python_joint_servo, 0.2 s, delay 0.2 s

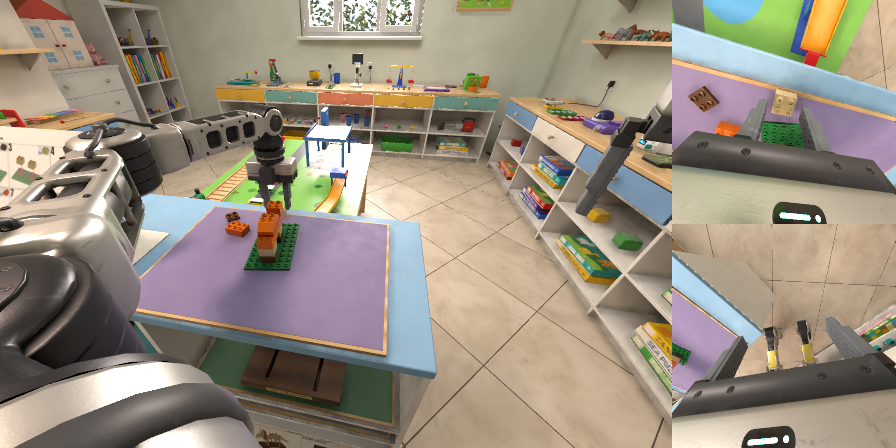R joints 121 17 -98 75 -61 98 -121, 462 -55 263, 0 0 -100, 0 -100 0, 110. L joints 87 70 -89 63 89 -89 25, 452 551 51, 0 1 -100, 53 -85 0, 46. Torso joints 298. Base. Head 40 36. Camera 107 57 407, 62 52 -59, 65 -76 0
right.servo_j([2.117, 0.291, -1.718, 1.317, -1.069, 1.717, -2.117])
right.gripper.move(0.110)
left.servo_j([1.524, 1.227, -1.546, 1.107, 1.560, -1.547, 0.438])
left.gripper.move(0.046)
torso.move(0.298)
base.move(0.000, 0.000, 0.000)
head.move(0.702, 0.628)

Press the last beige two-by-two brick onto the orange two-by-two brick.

left.servo_j([1.477, 1.223, -1.549, 1.102, 1.567, -1.497, 0.428])
head.move(0.700, 0.628)
